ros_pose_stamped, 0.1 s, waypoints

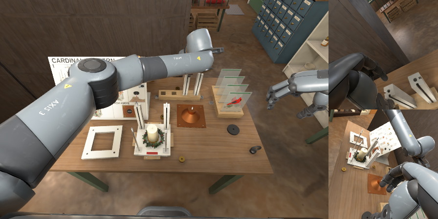R 384 -331 1168, 0 1 -100, 50 86 1, 56, tips 17 10 123, 27 83 125, 6 83 125, -13 40 67. L 708 -100 1040, 0 0 -100, -98 -21 0, 24, tips 17 -19 123, 26 -74 125, 6 -44 75, -13 -41 66. Base. Head 1 53. Camera 124 1 1499, 60 1 -80, 2 -100 0
right_pose: {position: {x: 0.3844, y: -0.3309, z: 1.1676}, orientation: {x: -0.260, y: -0.965, z: -0.003, w: 0.001}}
right_gripper: {position: 0.0563}
right_thumb: {thumb_x: 0.0166, thumb_y: 0.0103, thumb_z: 0.1235}
right_index: {index_x: 0.0269, index_y: 0.0830, index_z: 0.1246}
right_middle: {middle_x: 0.0056, middle_y: 0.0832, middle_z: 0.1246}
right_ring: {ring_x: -0.0131, ring_y: 0.0403, ring_z: 0.0666}
left_pose: {position: {x: 0.7082, y: -0.1004, z: 1.0398}, orientation: {x: -0.778, y: 0.629, z: 0.002, w: 0.000}}
left_gripper: {position: 0.0237}
left_thumb: {thumb_x: 0.0169, thumb_y: -0.0186, thumb_z: 0.1234}
left_index: {index_x: 0.0260, index_y: -0.0737, index_z: 0.1250}
left_middle: {middle_x: 0.0056, middle_y: -0.0438, middle_z: 0.0750}
left_ring: {ring_x: -0.0131, ring_y: -0.0406, ring_z: 0.0662}
base: {forward: 0.0000, left: 0.0000, turn_left: 0.000}
head: {pan: 0.016, tilt: 0.921}

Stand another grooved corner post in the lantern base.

right_pose: {position: {x: 0.3847, y: -0.3302, z: 1.1674}, orientation: {x: -0.264, y: -0.964, z: -0.001, w: 0.001}}
right_gripper: {position: 0.0575}
right_thumb: {thumb_x: 0.0167, thumb_y: 0.0104, thumb_z: 0.1235}
right_index: {index_x: 0.0269, index_y: 0.0832, index_z: 0.1246}
right_ring: {ring_x: -0.0133, ring_y: 0.0403, ring_z: 0.0664}
left_pose: {position: {x: 0.7085, y: -0.1004, z: 1.0147}, orientation: {x: -0.778, y: 0.629, z: 0.001, w: 0.000}}
left_gripper: {position: 0.0151}
left_thumb: {thumb_x: 0.0169, thumb_y: -0.0238, thumb_z: 0.1234}
left_index: {index_x: 0.0257, index_y: -0.0664, index_z: 0.1250}
left_middle: {middle_x: 0.0056, middle_y: -0.0438, middle_z: 0.0744}
left_ring: {ring_x: -0.0133, ring_y: -0.0406, ring_z: 0.0663}
base: {forward: 0.0001, left: 0.0000, turn_left: 0.001}
